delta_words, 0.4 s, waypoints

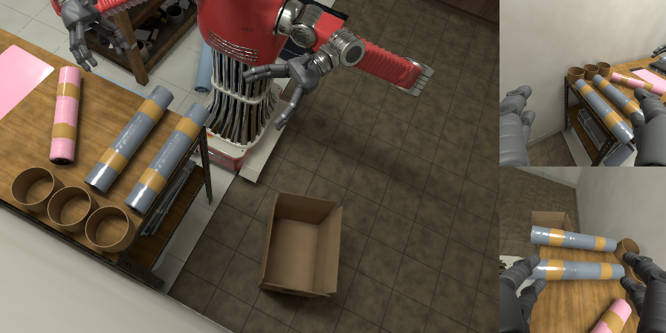R -337 778 657, 50 62 -60, -48 -38 -79, 107, tips 18 -63 147, 18 60 147, -18 60 147, -18 -60 147. L 85 738 507, -83 33 -46, -51 -9 86, 126, tips 18 74 147, 18 -74 147, -18 -74 147, -18 74 147. Camera 1851, 6 91 40, 100 -7 0

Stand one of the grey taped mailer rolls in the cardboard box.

R right 42 down 17 near 27 tipnear 1 ccw 12 tipleft 13 open 4t500499500i500504500m500504500r500496500 L right 0 tipaway 0
